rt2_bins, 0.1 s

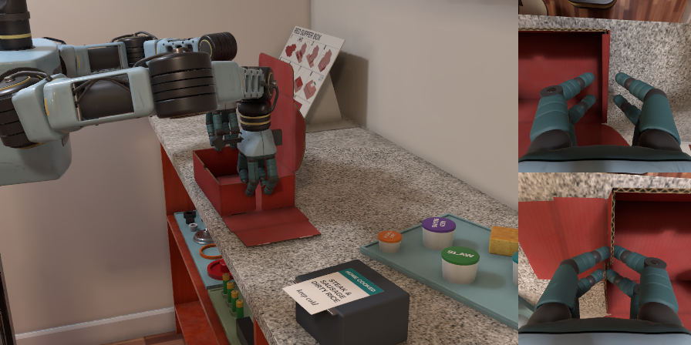R 484 -119 931, 1 1 -100, -7 100 1, 0, tips 19 2 127, 19 15 129, -19 7 126, -19 -7 126. L 466 125 969, 1 0 -100, -5 100 0, 27, tips 18 22 131, 19 -22 131, -19 -22 131, -19 21 131. Base. Camera 178 -1279 1389, 24 91 -33, 96 -27 -3

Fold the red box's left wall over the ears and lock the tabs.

0 128 128 128 128 128 128 255 128 128 128 128 128 128 128 128 128 128 128 128 128 128 129 128 128 128 192 128 128 128 128 128 128 128 128 128 128 128 128 128 128 128
